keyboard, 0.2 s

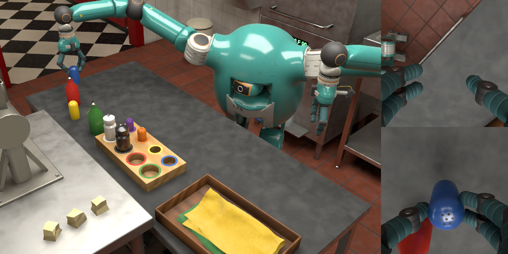R -492 789 1545, -1 100 0, 76 1 65, 32, tips 0 -24 145, 12 24 146, -12 25 146. L 400 717 1042, -1 100 -1, -16 -1 -99, 49, tips 0 34 145, 12 -33 146, -12 -33 146. Base. Camera 902, 0 57 82, 100 0 0

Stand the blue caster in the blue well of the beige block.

R> d32 r9 w8 x15
